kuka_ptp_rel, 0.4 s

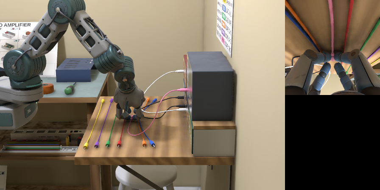R joints 33 -14 35 113 -44 34 -125, 561 -1 24, 5 60 -80, -66 62 42, 17, tips 0 -17 157, 18 0 157, 0 19 158, -19 0 158. Torso joints 552. Base. Camera 670 -1697 604, -4 96 -29, 100 3 -2

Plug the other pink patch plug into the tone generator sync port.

PTP_REL {A1 0.03, A2 -0.02, A3 -0.08, A4 0.10, A5 0.00, A6 -0.02, A7 -0.03}
GRIP(0.0)
SET_thumb({thumb_x 0.0, thumb_y 20.6, thumb_z -12.2})
SET_index({index_x -29.3, index_y 0.0, index_z -19.0})
SET_middle({middle_x 0.0, middle_y -29.6, middle_z -18.9})
SET_ring({ring_x 29.6, ring_y 0.0, ring_z -18.9})
